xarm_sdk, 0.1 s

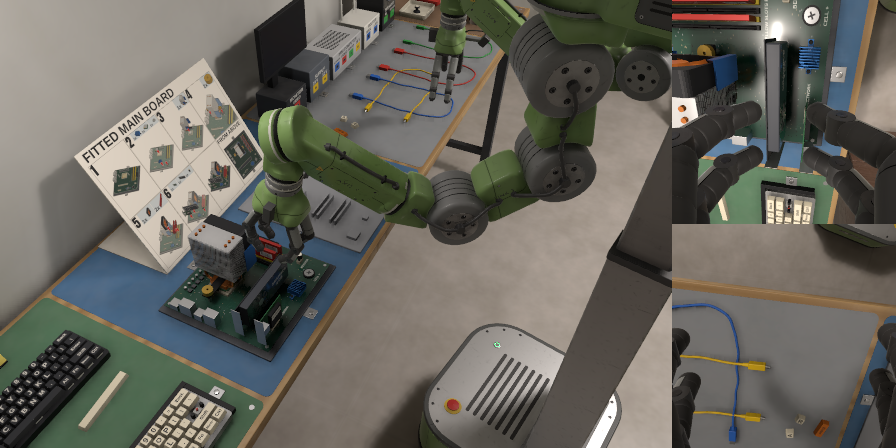R 479 -236 158, 0 0 -100, -34 94 0, 126, tips 18 -74 147, 18 74 147, -18 74 147, -18 -74 147. L 408 457 176, 16 5 -99, -97 -20 -17, 30, tips 19 23 146, 18 -23 146, -18 -23 146, -18 23 146. Base. Camera -148 957 930, 46 -56 -69, -78 -63 -2
right.set_servo_cartesian([478.9, -236.0, 158.5, -179.9, -0.2, -159.9])
right.set_gripper_position(850)
right.move_thumb(18.4, -73.8, 146.7)
right.move_index(18.4, 73.6, 146.7)
right.move_middle(-18.4, 73.6, 146.7)
right.move_ring(-18.4, -73.6, 146.7)
left.set_servo_cartesian([408.4, 457.1, 176.2, -170.2, 0.8, -78.3])
left.set_gripper_position(204)
left.move_thumb(18.8, 22.8, 146.1)
left.move_index(18.4, -23.5, 146.3)
left.move_middle(-18.4, -23.4, 146.2)
left.move_ring(-18.4, 22.9, 146.3)
base.move(0.0, 0.0, 0.0)

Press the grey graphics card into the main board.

right.set_servo_cartesian([478.5, -236.5, 158.6, -179.9, -0.1, -159.9])
left.set_servo_cartesian([389.7, 438.7, 214.4, -165.9, 0.8, -78.2])
left.set_gripper_position(267)
left.move_thumb(18.8, 29.5, 146.1)
left.move_index(18.4, -29.2, 146.3)
left.move_middle(-18.4, -29.0, 146.2)
left.move_ring(-18.4, 29.6, 146.3)
